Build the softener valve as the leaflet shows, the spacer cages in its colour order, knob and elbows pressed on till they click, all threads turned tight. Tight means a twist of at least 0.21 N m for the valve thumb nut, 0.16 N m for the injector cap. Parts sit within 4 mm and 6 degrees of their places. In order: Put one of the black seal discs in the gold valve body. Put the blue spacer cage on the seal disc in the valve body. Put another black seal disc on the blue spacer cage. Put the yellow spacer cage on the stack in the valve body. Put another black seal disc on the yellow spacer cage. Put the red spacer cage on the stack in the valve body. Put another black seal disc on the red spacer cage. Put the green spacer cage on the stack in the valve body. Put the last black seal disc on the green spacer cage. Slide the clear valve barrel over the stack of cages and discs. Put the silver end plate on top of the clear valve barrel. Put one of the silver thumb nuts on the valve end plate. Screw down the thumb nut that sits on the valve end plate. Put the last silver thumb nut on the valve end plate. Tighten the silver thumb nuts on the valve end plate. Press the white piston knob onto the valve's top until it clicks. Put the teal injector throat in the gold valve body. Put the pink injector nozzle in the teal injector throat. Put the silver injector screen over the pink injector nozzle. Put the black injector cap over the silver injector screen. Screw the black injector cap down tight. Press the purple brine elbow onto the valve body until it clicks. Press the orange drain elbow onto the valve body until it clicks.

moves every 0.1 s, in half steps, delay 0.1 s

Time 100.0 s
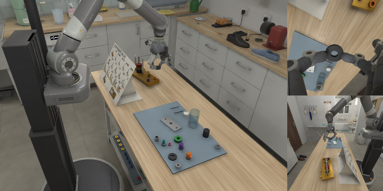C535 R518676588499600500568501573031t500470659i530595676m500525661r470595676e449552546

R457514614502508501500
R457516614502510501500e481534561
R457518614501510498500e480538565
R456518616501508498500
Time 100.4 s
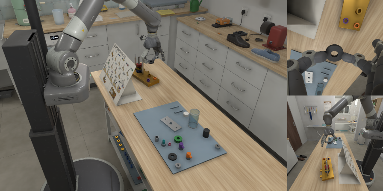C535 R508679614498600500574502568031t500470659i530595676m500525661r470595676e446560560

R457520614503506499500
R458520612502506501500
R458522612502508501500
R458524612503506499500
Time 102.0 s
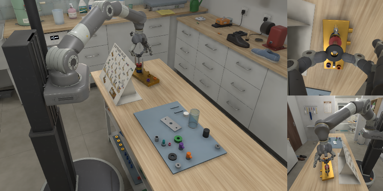C535 R490695662499600500580501560031t500470659i530595676m500525661r470595676e442590584

R500552500
R500558500
R500550500
R500534500t500519489m500474486
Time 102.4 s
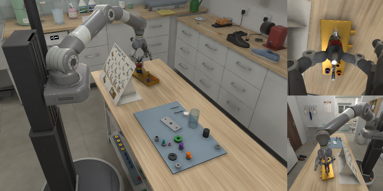C535 R490705662498600500580501560031t500470659i530595676m500525661r470595676e443597585

R501516498
hold
hold
hold
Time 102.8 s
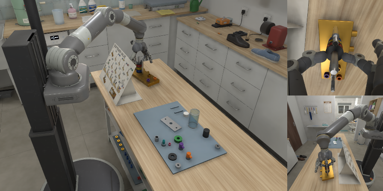C535 R490708662499600500580501560031t500470659i530595676m500525661r470595676e443598586

R498500499t500510495m500486494
Rt500500501m500499500
Rt500498500m500501500
R500500500t500497500m500503500
Rt500496500m500505500
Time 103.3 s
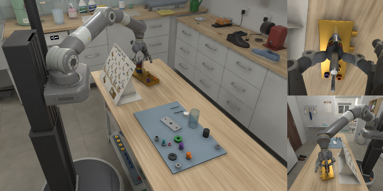C535 R490708662499600500580501560032t500469659i530595676m500525661r470595676e443598586

R501494498t500492501i500512493m500511502r500512494
R502476494t500493502i500517491r500520489
R505456487i500517490m500507502
R521448459498502499500i500516489r500515490
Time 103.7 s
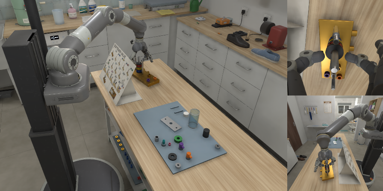C535 R490705661499600501580501560049t500463660i530608670m500535662r470608669e443593584

R536452428498506499500i500513490r500511492
R548460405500508500500i500511492r500510493
R552468394499508502500e515432452
R555476388499508502500i500503498r500503497e517444453
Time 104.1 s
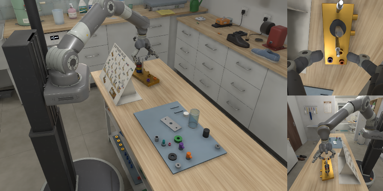C535 R499695645499600501583500556052t500461661i530623658m500537663r470623658e446577575

R555484388498508499500
R556486387498510499500r500503497
R557486387497510501500r500503497
R556490385497510501500r500503497
